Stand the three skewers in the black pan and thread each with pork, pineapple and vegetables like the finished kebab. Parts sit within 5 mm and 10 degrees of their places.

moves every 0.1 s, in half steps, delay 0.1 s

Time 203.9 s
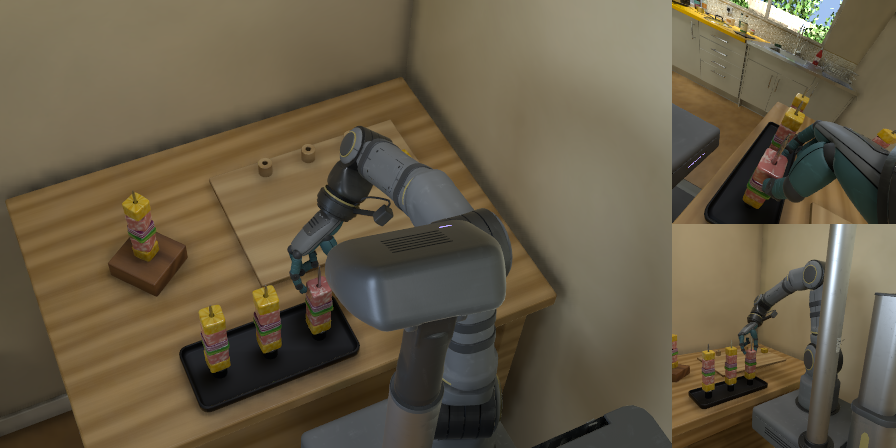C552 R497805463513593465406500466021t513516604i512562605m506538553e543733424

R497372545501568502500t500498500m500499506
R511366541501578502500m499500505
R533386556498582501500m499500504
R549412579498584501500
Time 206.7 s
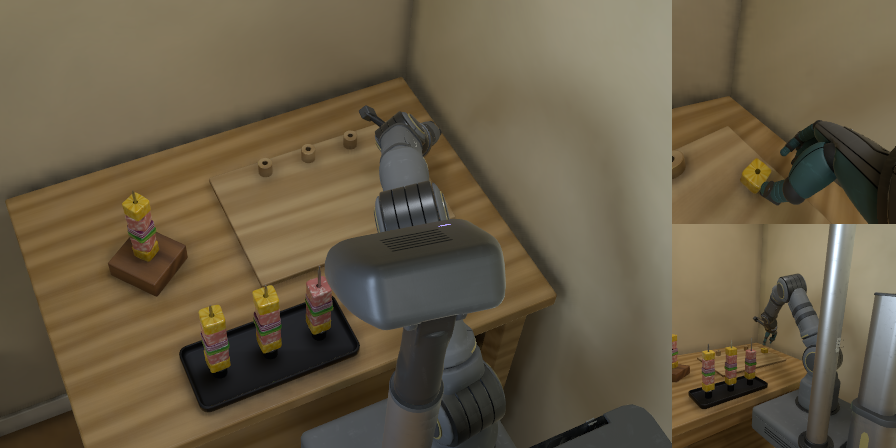C552 R538823546478593530581500559026t513512604i512566605m505536562e528745444

R500502500500500500500
R500500500
hold
R498504504
R492512512
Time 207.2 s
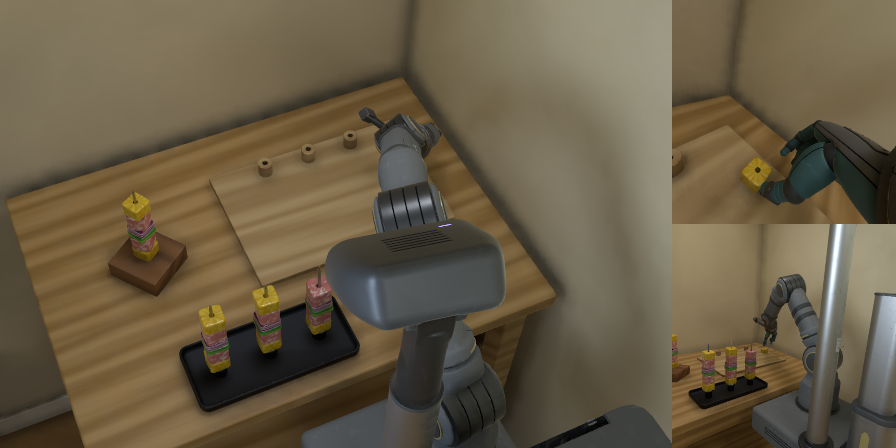C552 R538823545478593530581500559026t513512604i512566605m505536562e528745444

R486526520
R483538523
R484544521
R492544515
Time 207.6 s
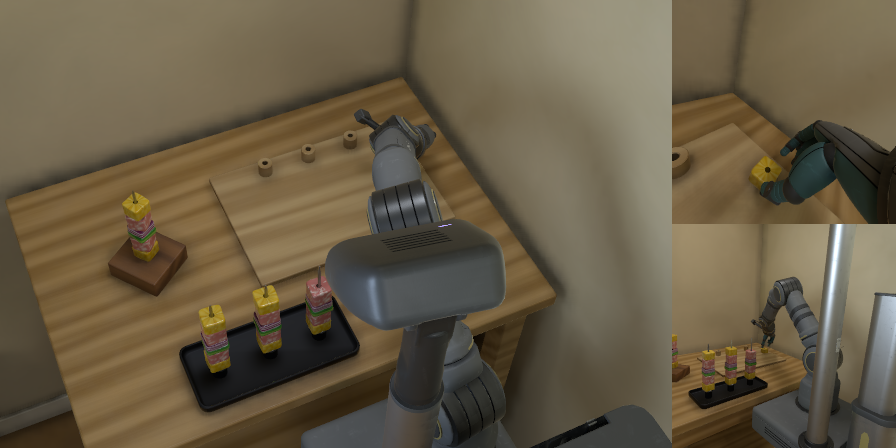C552 R536828548478593530581500559026t513512604i512566605m505536562e527747447

R497536508
R500522503
hold
hold
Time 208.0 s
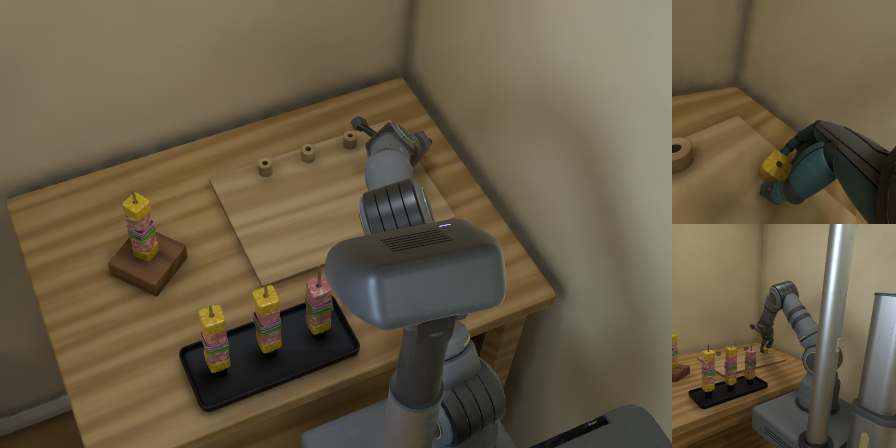C552 R535833550478593530581500559026t513512604i512566605m505536562e524751450

hold
Rt500503500i500497500
Rt500505500i500495500
Rt500505500i500495500
Rt500505500i500495500
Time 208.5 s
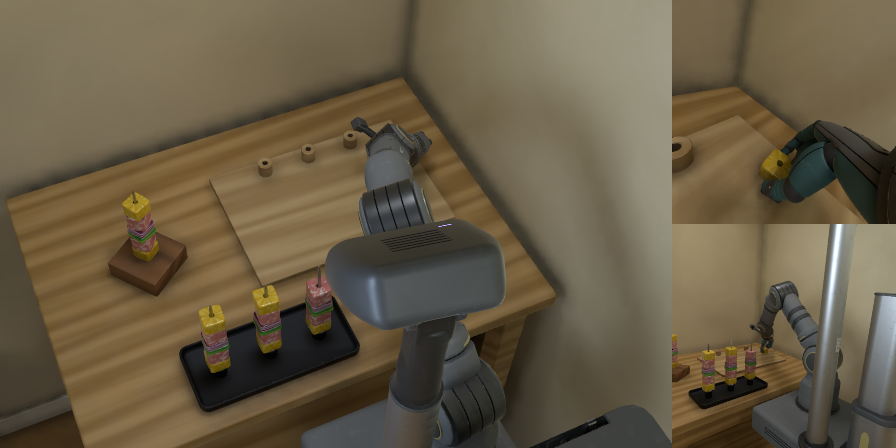C552 R535834550478593530581500559022t513516604i513563605m505536562e524751450

Rt500504500i500495500
Rt500499500i500499500
Rt500504499i500496499
Rt501508498i501492498m501500497
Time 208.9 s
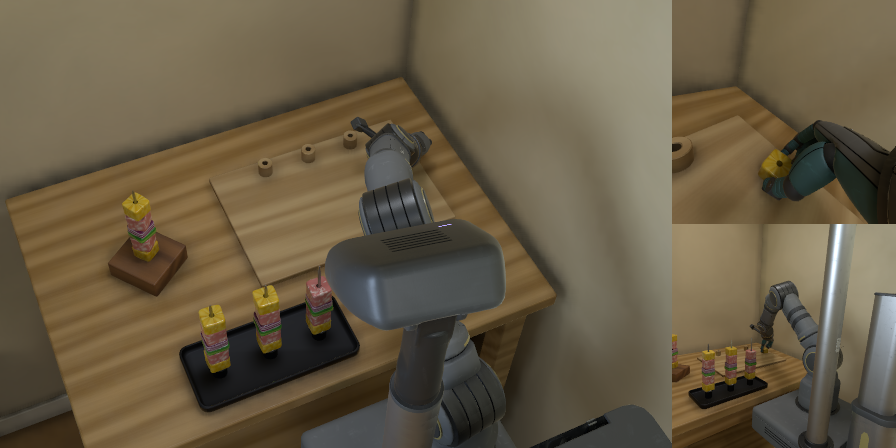C552 R535833550478593530581500559019t513517605i513561605m505536562e524751450

R500496500
R500476500t501508499i501492499
R500450500m500500497
R498412494
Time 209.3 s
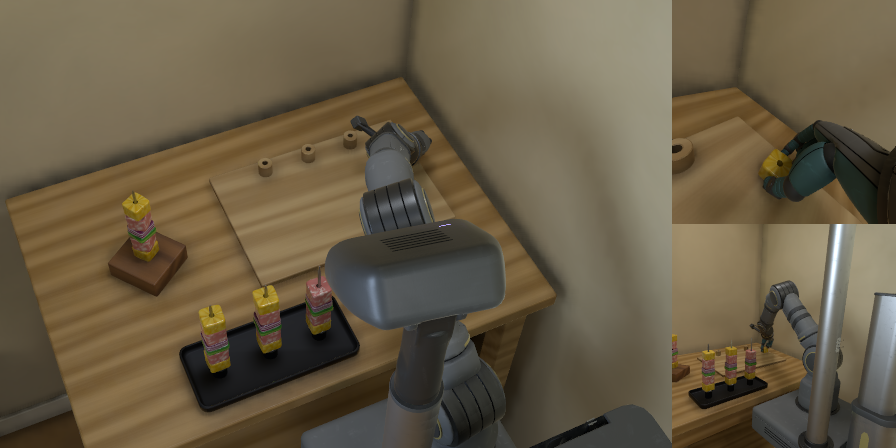C552 R535832550478593530581500559017t513519604i513560605m506536559e524751450

R494384481m500500497
R482374452500502500500
R469380418500504500500m500500497
R456402387500506500500
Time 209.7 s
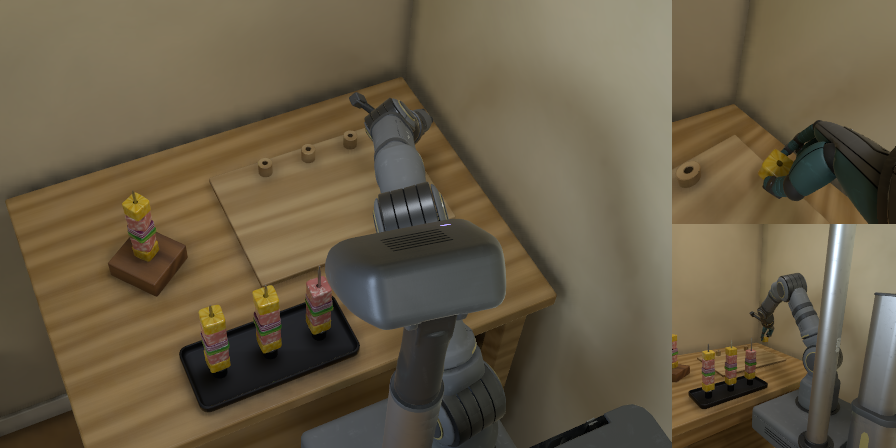C552 R534814545478593530581500559017t513519604i513560605m506536556e528744443

R446422367500506500500
R443438357500506500500
R442444352497508500500m500501499
R442444352497508500500
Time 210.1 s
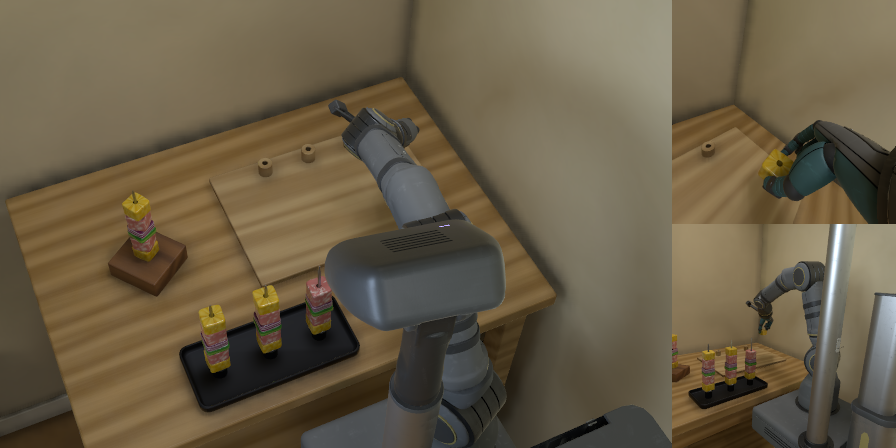C552 R525801524479592532583500556017t513519604i513560605m506536554e535734424

R442444352497508500500
R442442352500508500500
R442444352500508500500
R442446352499508498500
